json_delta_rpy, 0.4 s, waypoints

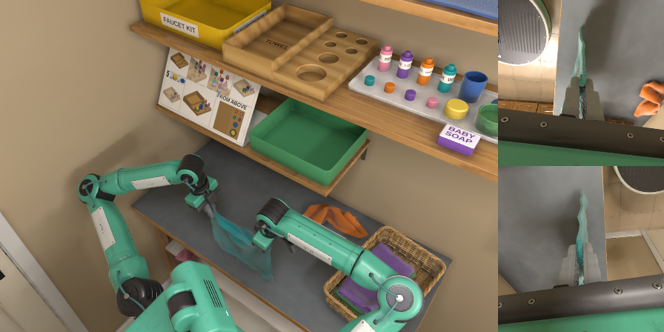R 424 50 259, 10 19 -98, -99 -1 -10, 7. L 419 272 260, 11 -19 -98, 99 1 11, 5. Base. Camera -167 -389 1362, 54 45 -71, 61 -79 -4

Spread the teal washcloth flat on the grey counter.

{"right": {"position": {"x": 0.4, "y": 0.8, "z": -0.6}, "grip": 0.04}, "left": {"position": {"x": -0.1, "y": 0.2, "z": -0.1}, "rotation": {"roll": 0.0, "pitch": 0.1, "yaw": 0.0}, "grip": 0.00}, "base": {"forward": 0.0, "left": -0.4, "turn_left": 0.0}}
